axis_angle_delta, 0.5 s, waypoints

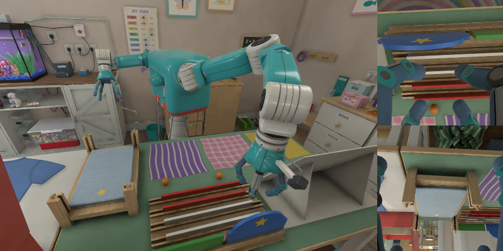R 396 8 226, 7 55 -83, -62 67 40, 126, tips 0 -73 123, 72 0 123, 0 72 123, -72 0 123. L 111 768 221, 1 0 -100, 85 52 0, 44, tips 0 29 123, 29 0 123, 0 -29 123, -29 0 123. Base. Camera 385 954 546, -38 -78 -50, -91 42 3

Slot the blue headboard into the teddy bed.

right position: 0.0 0.0 0.0
left position: -2.9 1.2 -0.7; rotation: 0.00 -0.02 1.00 2.6; thumb: 0.0 0.0 0.0; index: 0.0 0.0 0.0; middle: 0.0 0.0 0.0; ring: 0.0 0.0 0.0
base: 0.0 0.0 0.0
